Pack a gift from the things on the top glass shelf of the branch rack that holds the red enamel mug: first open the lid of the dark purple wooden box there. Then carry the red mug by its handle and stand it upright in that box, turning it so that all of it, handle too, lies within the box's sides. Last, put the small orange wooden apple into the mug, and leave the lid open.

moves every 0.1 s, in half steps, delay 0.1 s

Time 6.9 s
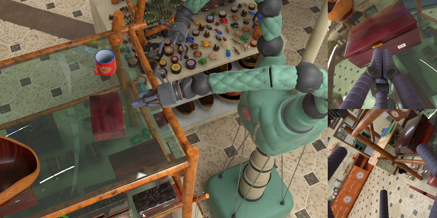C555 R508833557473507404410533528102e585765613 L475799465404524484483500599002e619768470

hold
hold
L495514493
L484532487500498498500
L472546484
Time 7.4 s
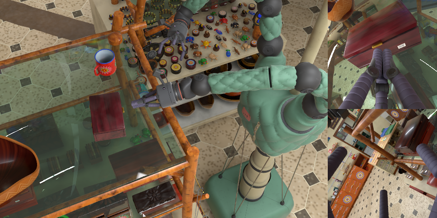C555 R508833558473507404410533528102e585765613 L473801464404524484483500599002e618770470

L468546483
L468534487
L471514489
L475490490499498504500
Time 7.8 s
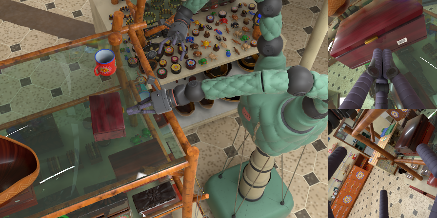C555 R508833558473507404410533528102e585765613 L470807463405526484483500599002e614772470

L475472490497498508500
L473450490496498510500
L467428489496498514500
L466426495498500512500
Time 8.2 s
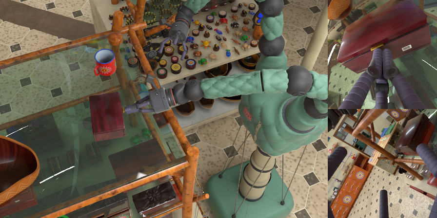C555 R508833557473507404410533528102e585765613 L467802462404523483482500598002e611773470

L474416496498500514500
L477408494498500514500
L467414491498500514500
L453426489498500514500
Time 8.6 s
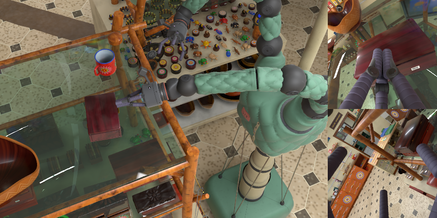C555 R508833558473507404410533528102e585765613 L460788461403516482482500598002e607771470

L437438486498500514500
L427450485498500514500
L426458484498500514500
L429468485498500514500
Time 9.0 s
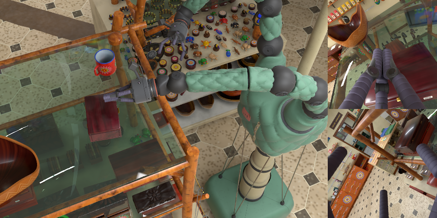C555 R507833557473507404410534528102e585765613 L450781459402510482482500598002e600774471

L435474486498500514500
L440484485498500512500
L446492486498500510500
L461496488499500508500
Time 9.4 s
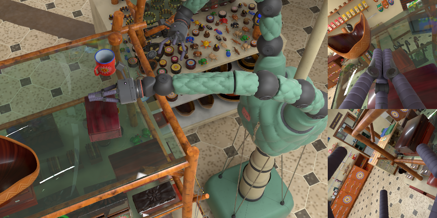C555 R508833557473507404410533528102e585765613 L439778457402503482482500598002e588782473

hold
hold
hold
hold
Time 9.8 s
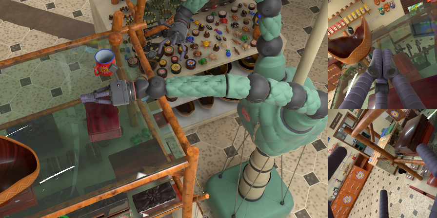C555 R508833557473507404410533528102e585765613 L434777456402501482482500598002e582787473

hold
hold
L538514506502498490500
L571526513503496480500
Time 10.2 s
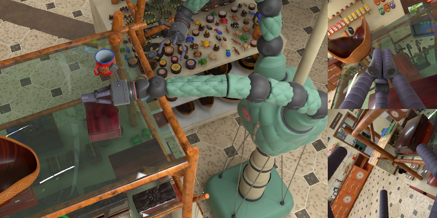C555 R508833557473507404410533528102e585765613 L434778456402501482482500598002e582787474

L612538521507494471500
L638548525507492465500
L648558527510492459500
L643566528508492459500
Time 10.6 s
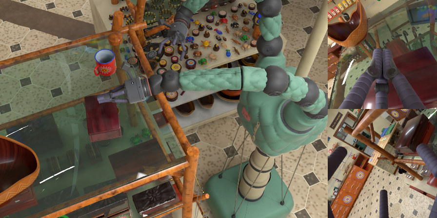C555 R508833558473507404410533528102e585765613 L453784460404518479478500598002e600771471

L618576522508492463500
L588586518507494469500
L549592510505496479500
L516592500
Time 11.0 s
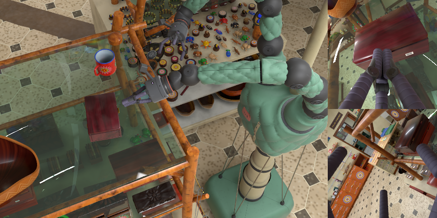C555 R508833558473507404410533528102e585765613 L469797463410536476475500597002e611764470

L493574495
L481552493
L475524494
L473510494
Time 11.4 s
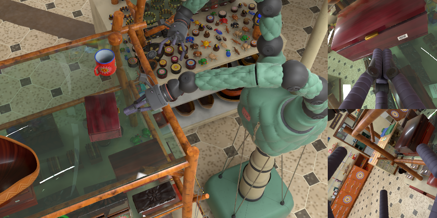C555 R508833557473507404410533528102e585765613 L466808462411538476475500597002e607767470

L481500495
hold
hold
hold
